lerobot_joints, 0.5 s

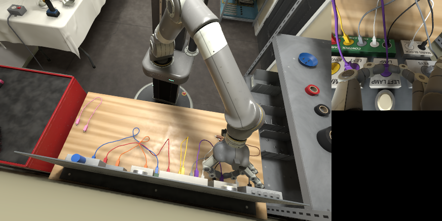R joints -35 26 7 86 -37 51 -59, 634 417 1019, 49 13 -86, -19 98 4, 6, tips 0 -17 156, 30 127 155, 0 13 159, -30 127 155. Torso joints 644. Base. Camera 760 216 1666, -45 -11 -89, -30 95 3
{"j1.pos": -35.5, "j2.pos": 25.8, "j3.pos": 7.4, "j4.pos": 85.7, "j5.pos": -37.1, "j6.pos": 50.6, "j7.pos": -58.9, "grip.pos": 4, "thumb_x.pos": 0.0, "thumb_y.pos": -16.7, "thumb_z.pos": 156.3, "index_x.pos": 30.3, "index_y.pos": 126.9, "index_z.pos": 154.9, "middle_x.pos": 0.0, "middle_y.pos": 13.0, "middle_z.pos": 159.0, "ring_x.pos": -30.3, "ring_y.pos": 126.8, "ring_z.pos": 155.0, "t1.pos": 644.4, "forward.pos": 0.0, "left.pos": 0.0, "turn_left.pos": 0.0}

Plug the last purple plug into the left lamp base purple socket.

{"j1.pos": -35.7, "j2.pos": 25.7, "j3.pos": 7.2, "j4.pos": 85.7, "j5.pos": -37.4, "j6.pos": 50.7, "j7.pos": -58.4, "grip.pos": 0, "thumb_x.pos": 0.0, "thumb_y.pos": 3.1, "thumb_z.pos": 143.4, "index_x.pos": 30.3, "index_y.pos": 127.5, "index_z.pos": 154.3, "middle_x.pos": 0.0, "middle_y.pos": -18.3, "middle_z.pos": 135.6, "ring_x.pos": -30.3, "ring_y.pos": 127.3, "ring_z.pos": 153.5, "t1.pos": 644.2, "forward.pos": 0.0, "left.pos": 0.0, "turn_left.pos": 0.0}
